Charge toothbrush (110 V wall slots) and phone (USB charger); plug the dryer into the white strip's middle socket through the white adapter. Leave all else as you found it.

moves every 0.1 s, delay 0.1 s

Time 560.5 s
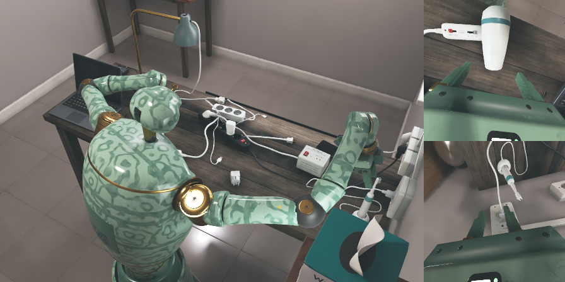C544 R618736443532593481552500586040e558718406 L433783569493598484409500542100e366742582

hold
L498507495500494500493
L497516490500487500487
L496522489500487499500
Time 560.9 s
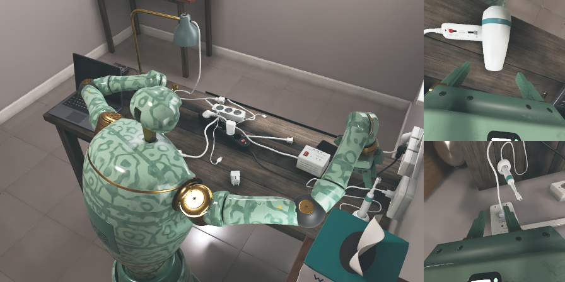C544 R618736443532593481552500586040e558718406 L433786568493598484407500537087e364742581

L497524490500490499495
L498524492
L499524494500498500500
L499519496
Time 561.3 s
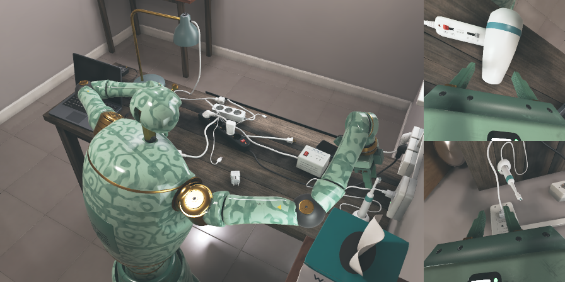C544 R618736443532593481552500586040e558718406 L432796565496598483403500525082e362743580

L499512498
L499506499
L499502499500500500497
L500500500500500500497
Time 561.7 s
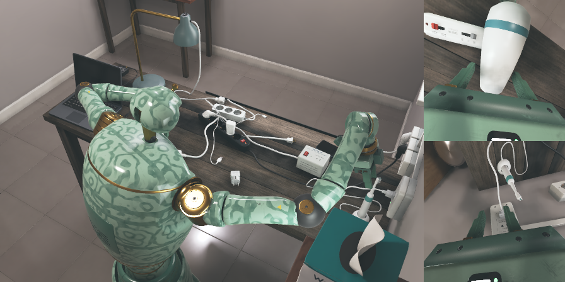C544 R618736443532593481552500586040e558718406 L431801564496598483403500525082e361744579

L500499500500500500494
hold
hold
L500499500500500500460
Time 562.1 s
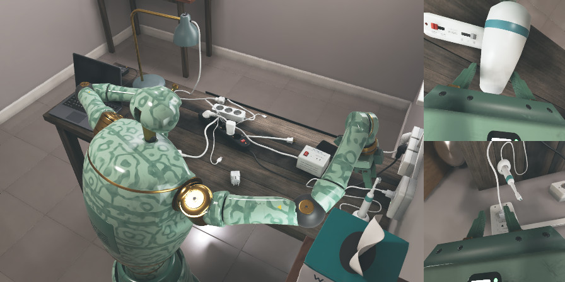C544 R618736443532593481552500586040e558718406 L431801564496598483403500525076e361744579

L500499500500500500460
L500500499500500499490
L500499499500500499490
L499500499500500500490
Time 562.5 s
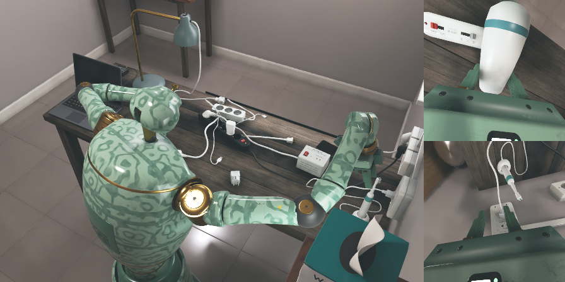C544 R618736443532593481552500586040e558718406 L431801564496599483403500525058e361744579

hold
L500500500
hold
hold
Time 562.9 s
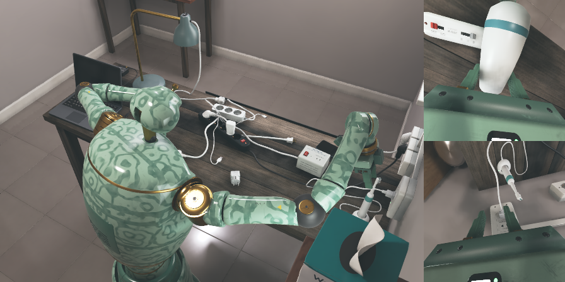C544 R618736443532593481552500586040e558718406 L431801564495598483403500525058e361744579

hold
hold
L495498505
L490498511
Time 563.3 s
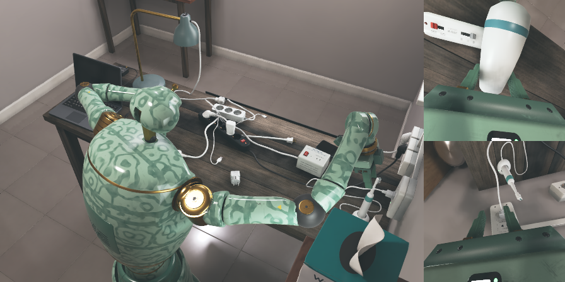C544 R618736443532593481552500586040e558718406 L431801564496598483403500525058e361744579

L485497515500501499500
L482497518500503500500
L480498519500504500500
L480499520499504500500
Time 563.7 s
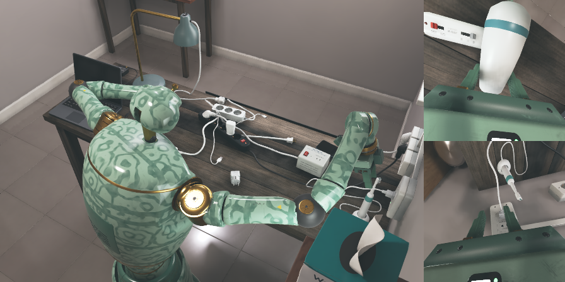C544 R618736443532593481552500586040e558718406 L426800570496599484404500527058e356739576

L480498520499504500500
L481498519500504500500
L482499518500503500500
L484500516
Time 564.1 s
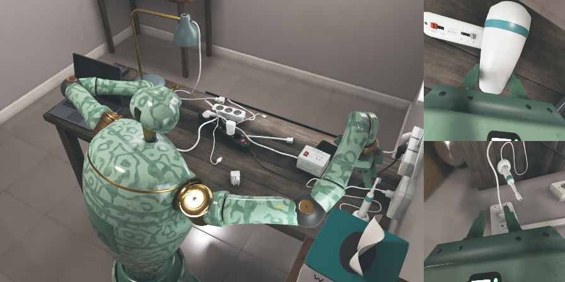C544 R618736443532593481552500586040e558718406 L417800580495599484406500534058e350731572

L487500512
L491499508
L495499504
L499499501500501500522
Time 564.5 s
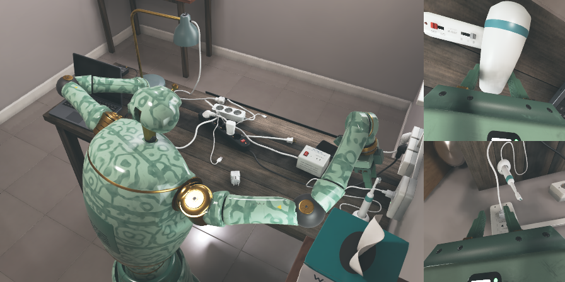C544 R618736443532593481552500586040e558718406 L412801584495599484406501534058e348729570

hold
hold
hold
hold
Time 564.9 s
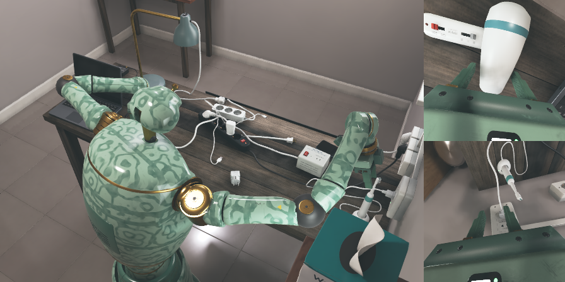C544 R618736443532593481552500586040e558718406 L412801585495599484406501535080e349729570

hold
L500490501
L501479503
L502469504500500501500
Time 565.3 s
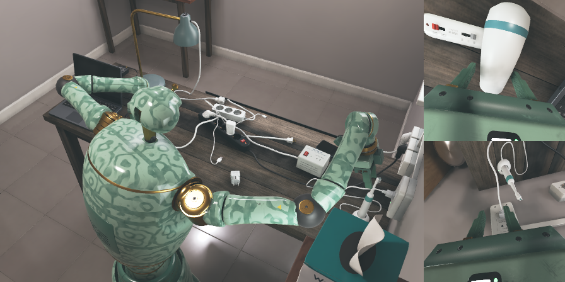C544 R618736443532593481552500586040e558718406 L413798585495599484406501535080e348728570

L504464503
L512460498501501500500
L521459491502502499483
L533465482504503499500
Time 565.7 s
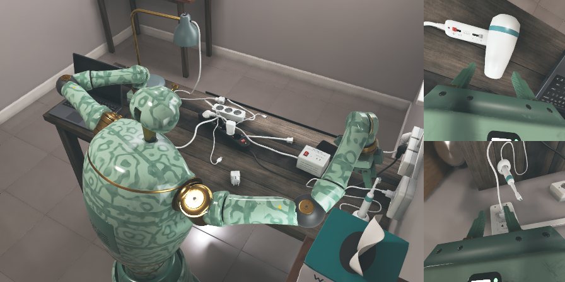C544 R618736443532593481552500586040e558718406 L415785586494599485406500535080e349729571

L543475476504503499468e539535530
L550487472504503498500e552530532
L554495469505504498500e557516530
L554500468505504497500e557502525
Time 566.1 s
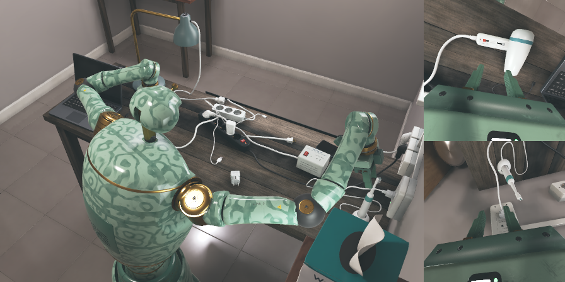C544 R618736443532593481552500586040e558718406 L434774575496600491408500540046e371742584

L554499468504504497500e559491520
L554500468504504497500e562487516
L554500468504504497500e565486510
L554500468504503497500e567490504
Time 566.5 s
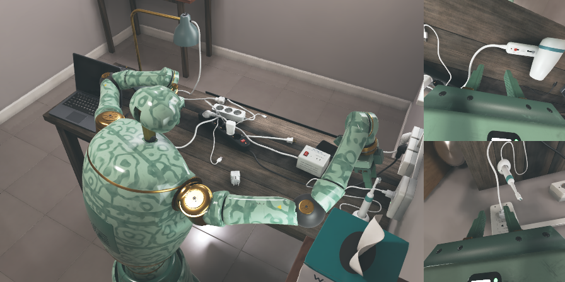C544 R618736443532593481552500586040e558718406 L456774561498600499411499545046e397737591

L554499468504503496500e566490498
L554500468504504496500e563490493
L554502468503504496500e562494487
L550511470503504496500e556506483
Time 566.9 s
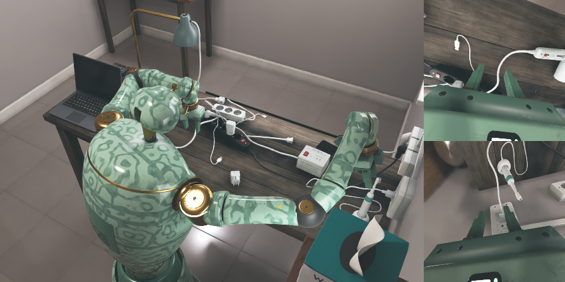C544 R618736443532593481552500586040e558718406 L476774549502600505413499549046e418733589

L545522473504504496500e549518481
L536533479504504496500e537529482
R499500500 L526540485503503497500e524535485
L517538490503503497500e514534488
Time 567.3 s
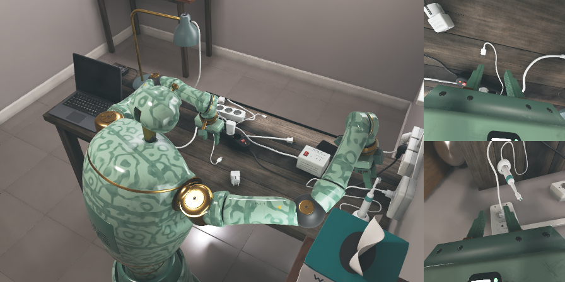C544 R618736443532593481552500586040e558718406 L496784538506599511416499554046e441742580

L512532492502502497500
L508522494501501498500
L505514496501501498500
L502507499
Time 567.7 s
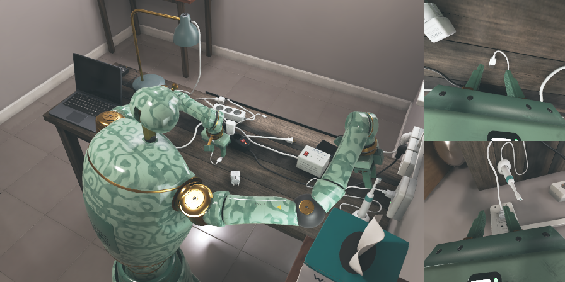C544 R618736443532593481552500586040e558718405 L501796535509599514417499556046e443750577

hold
hold
hold
L500509499
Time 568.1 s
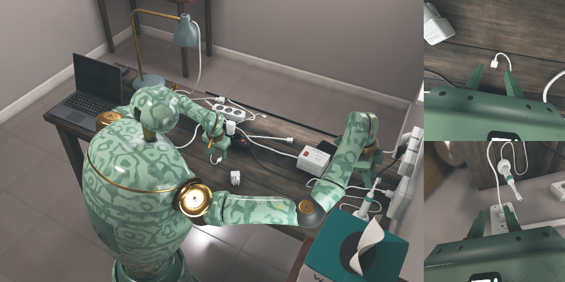C544 R618736443532593481552500586040e558718405 L501797534510598514418500557046e443751576

L500517498500499500484
L500519498
L500514499
L499508499
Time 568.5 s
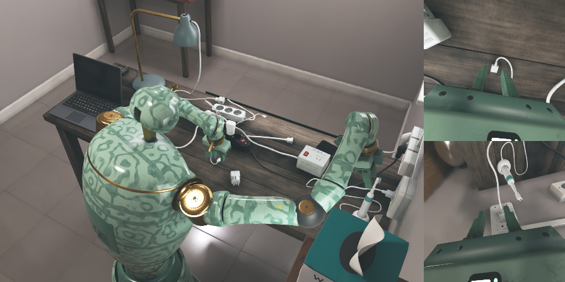C544 R618736443532593481552500586040e558718405 L501802534510598514417500556030e443755576

hold
hold
hold
hold
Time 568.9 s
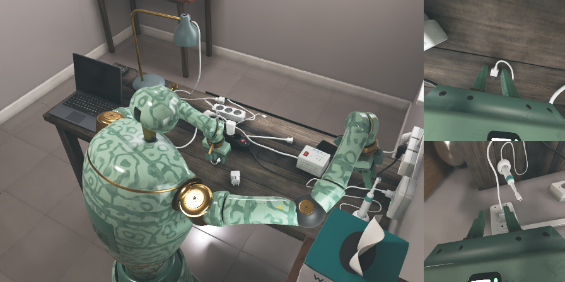C544 R618736443532593481552500586040e558718405 L501804534510598514417500556030e442757575

hold
L499500500
L499503500e498507499
L499505500
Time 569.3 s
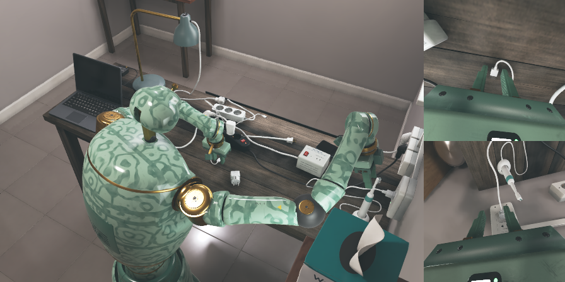C544 R618736443532593481552500586040e558718405 L501805534510598514417500556030e442758575

L500505500
L500500500
hold
hold
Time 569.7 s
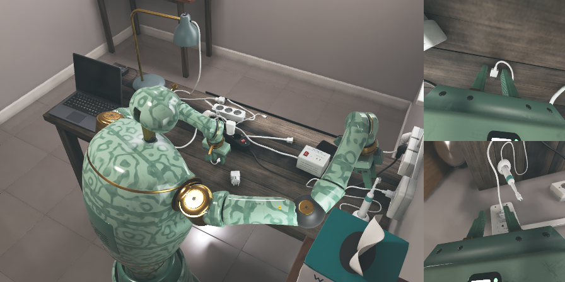C544 R618736443532593481552500586040e558718405 L501805534510598514417500556030e442758575

hold
hold
hold
hold
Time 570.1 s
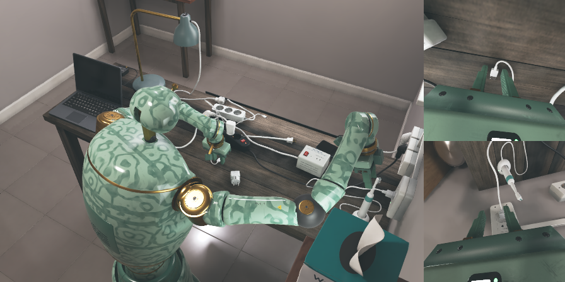C544 R618736443532593481552500586040e558718405 L501805534510598514417500556030e442758575

L499499500
hold
hold
hold
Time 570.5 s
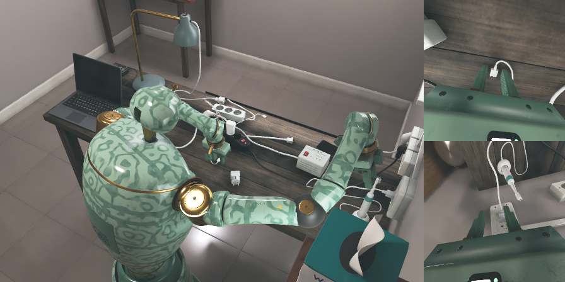C544 R618736443532593481552500586040e558718405 L501805534510598514417500556030e442758575

L499499497
L498499495500500500470
L498499496
hold
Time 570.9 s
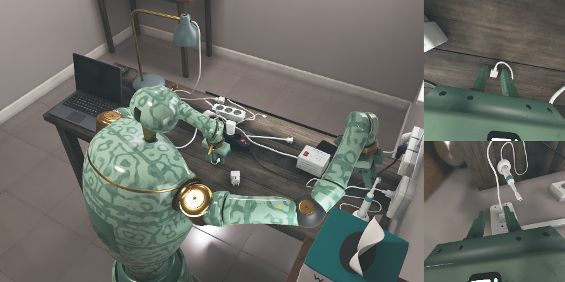C544 R618736443532593481552500586040e558718405 L500805533510598514417500556015e443758575

L499500500
hold
hold
hold
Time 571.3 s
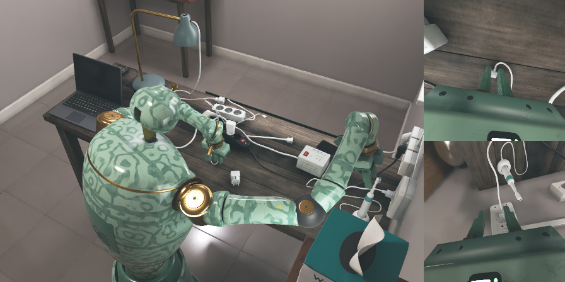C544 R618736443532593481552500586040e558718405 L500805533510598514417500556014e442758575

R493499508500494499504 L500490499
R486499518500487498513e498499496 L499481500500501500500
R477499531499478497500e498500496 L498473504500507500500
R470500541499472497507 L497471510500514500500
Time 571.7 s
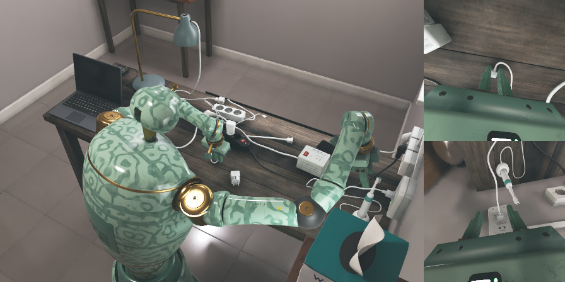C544 R616736447535592484544499590053e558718404 L500801533510598514417500556014e443754576

R465501550499466496500 L496477517500524500500
R463499553499464496500 L495485523500532500500e477510510
R460500555500462496500 L494490525500536500500e474518508
R459501556501461496500 L493490526501537500500e476516506
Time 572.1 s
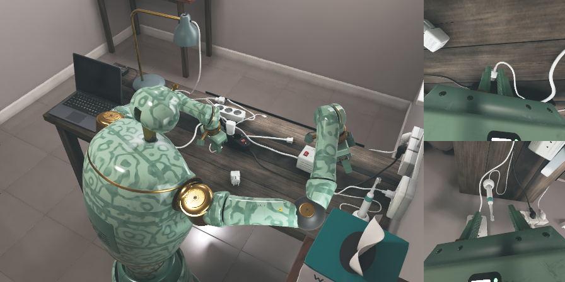C544 R601736470544590503493500600060e559721407 L499791540515599509445501584014e434755581

R459506555502461496500 L494490525501537500500e478513505
R458511554502461496500 L494490525501537500500e481511504
R458514554503462497500 L493491525501537500500e484510502
R457515554504462497500 L493491524501535500500e487508501
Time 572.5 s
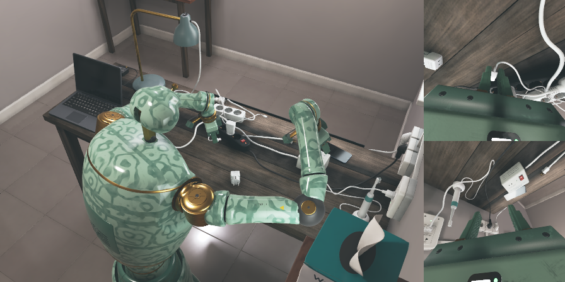C544 R584739493541587529441500581060e561727414 L496787551518598500495501600014e426760582

R456514553505462498500 L494492520500530500500
R456514552505462498500 L495493516500525500500
R456514552505462498500 L497495511501518500500
R455515552505462499500 L498497507501511500500
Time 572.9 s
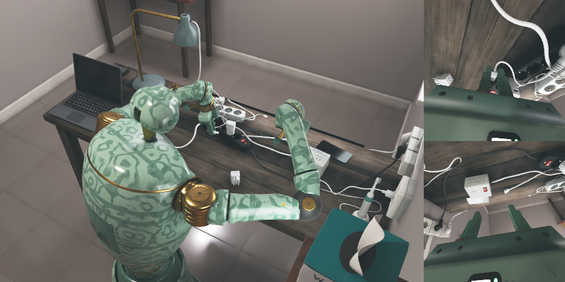C544 R567746515521583552408500539060e562737426 L494784559516598493536501593014e423761583

R455516551505462500500 L499498503
R456519549505462500500
R457525546506462501500e485534543 L499499500500500500500
R459530543506462502500e480535544
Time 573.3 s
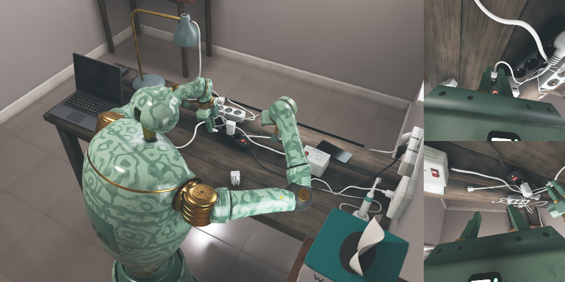C544 R549753537490579560401500485060e558748444 L494783560516598492542500591014e422761583

R462535541505462502500
R463536540505462502500
R465536537504464503500 L500500499
R468534533503468503500
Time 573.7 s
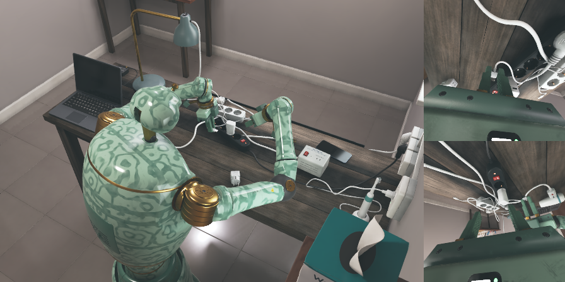C544 R535766552460575553420499440060e551756459 L494783560516598492542500591014e422761583

R473528527503473502500
R478522521503479502500
R485515514502486501500
R491510509501491500500
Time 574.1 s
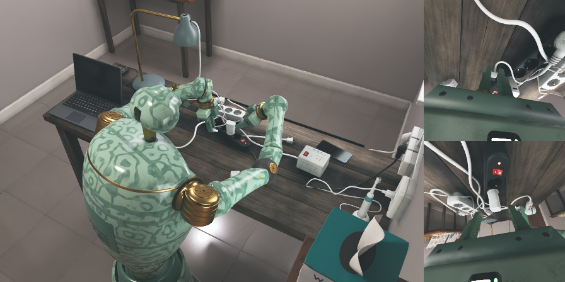C544 R524778564439571535450500413060e538755477 L494783560516598492542500591014e423761583

R496505504500496500500
hold
R500499500500500500500
hold
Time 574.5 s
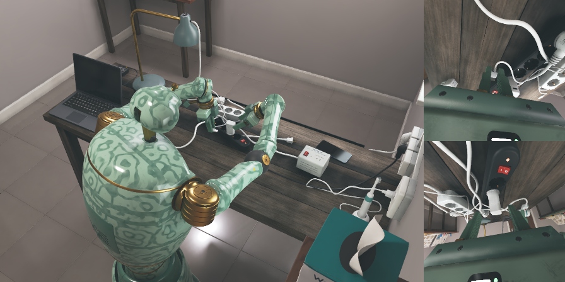C544 R522780566436571530458500409060e533752482 L494783560516598492542501591014e422761583

hold
R494508501500501500488
R489515502500501499484
R486518504
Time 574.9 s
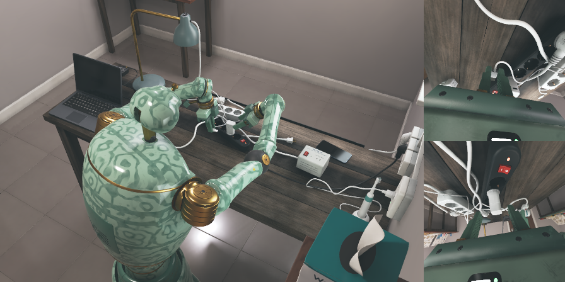C544 R520783567436571530457500410044e532755482 L494783560516598492542501591014e422761583

R486515505
R488512504
R491509503
R495505502
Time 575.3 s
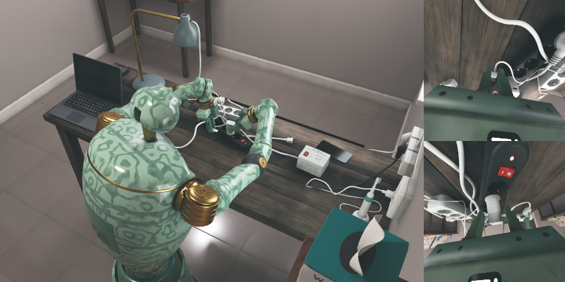C544 R515789569437571530457500410044e530758483 L494783560516598492542501591014e422761583

hold
hold
R500499499500500500460
R500499499500500500460
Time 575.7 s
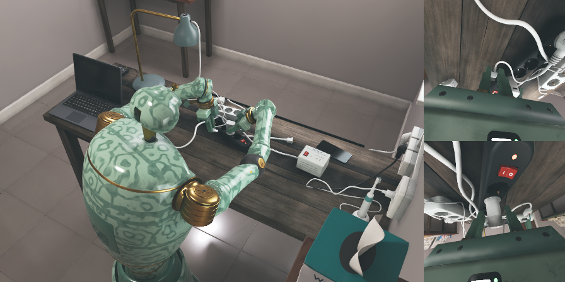C544 R514790569437571530457500410041e529758483 L494783560516598492542501591014e422761583

R500499499500500500473
hold
hold
hold
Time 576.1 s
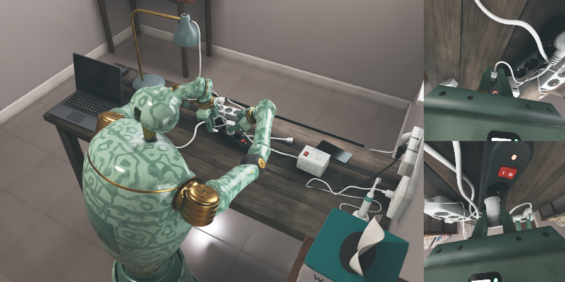C544 R514790569437571530457500410026e530758483 L494783560516598492542501591014e422761583

hold
hold
L503499507501500502500
L507499515502499503500
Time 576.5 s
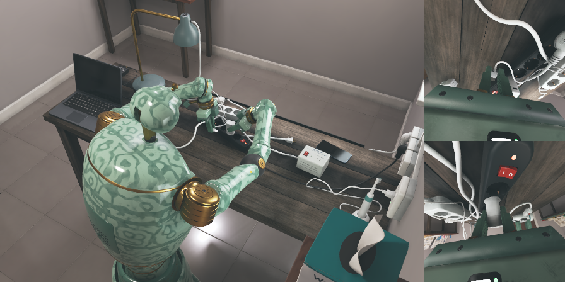C544 R514790569437571530457500410026e530758483 L494783560516598492542501591014e422761583

L511499521502498505500
L512499524502498505500
L512499524502498505500
L511499522503498504500
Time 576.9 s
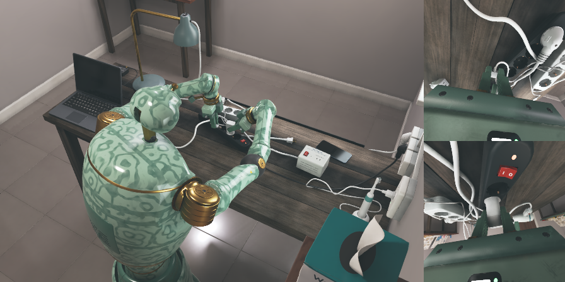C544 R514790569437571530457500410026e530758483 L499783570508600495540502592014e429756583

L509499514502498503500
L507500505
L504499500501500500500
hold
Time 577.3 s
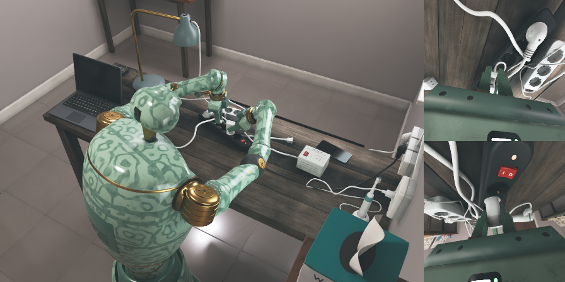C544 R514790569436571530457500410026e530758483 L503783575504600497538501592014e432754582

hold
hold
hold
hold
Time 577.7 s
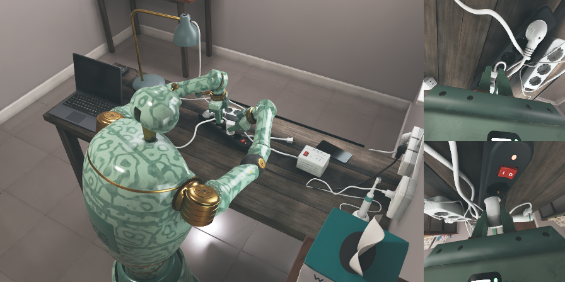C544 R514790569436571530457500410026e530758483 L503783575504600497538501592014e432754582

hold
hold
hold
L501499499
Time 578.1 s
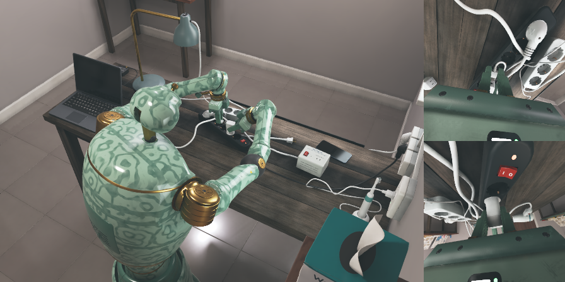C544 R514790569436571530457500410026e530758483 L503783575504600497538501592014e432754582

L503498498500499500500
L504498498
L504499498
L504500498
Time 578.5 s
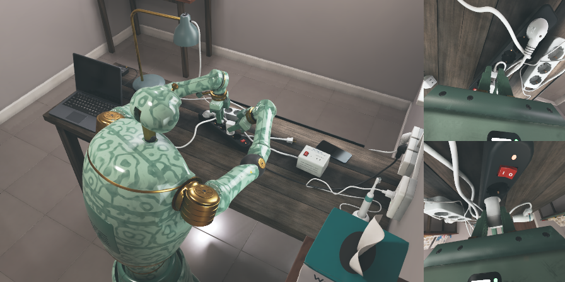C544 R514790569436571530457500410026e530758483 L504783574504600497538501593014e434753581

L503500498
L502499498
R499499500
hold
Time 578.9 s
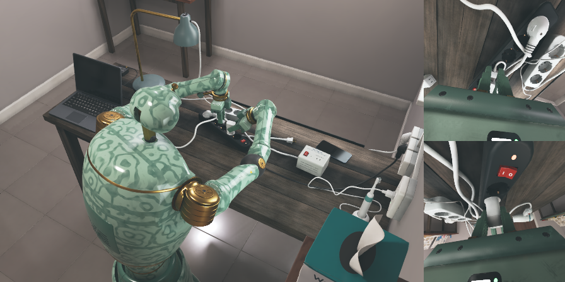C544 R515790569436571530457500410026e530758483 L505783574504600497538501593014e435753581

hold
hold
hold
L500499497
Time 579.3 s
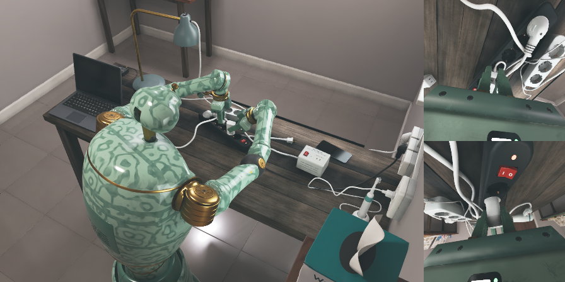C544 R515790569436571530457500410026e530758483 L505783574504600498538501593014e435753581

L500498496
L500497496
L500497497
L500497497
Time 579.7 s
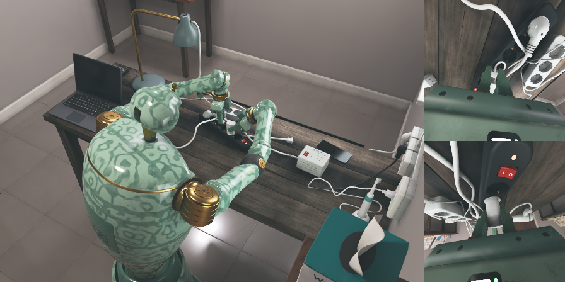C544 R515790569436571530457500410026e530758483 L505782573504600498538501593014e435753581

L500498498499501498500
L500498498498503495500
L500499498497504493500
L501499498497504493500
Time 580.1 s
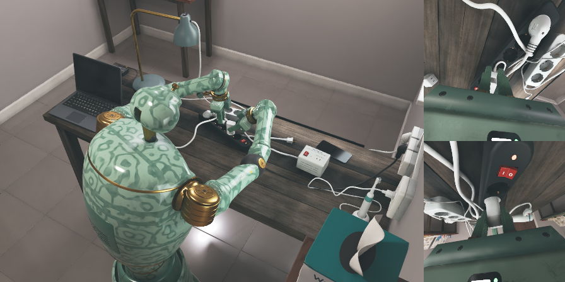C544 R515789569436571530457500410026e530758483 L505782573508600496539501592014e433755581

L502499498497504494500
L502500498497503495500
L502500499498502496500
hold
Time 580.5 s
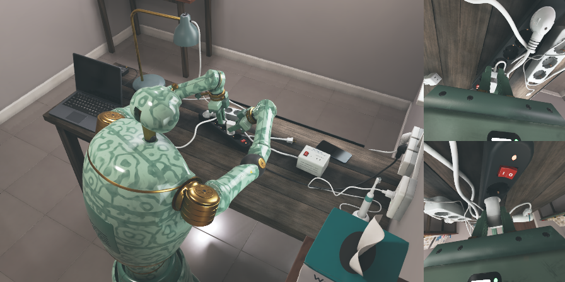C544 R515790569436571530457500410026e530758483 L506783573515599492543501590014e431759581

L501499500
hold
L500499500500500499500
hold
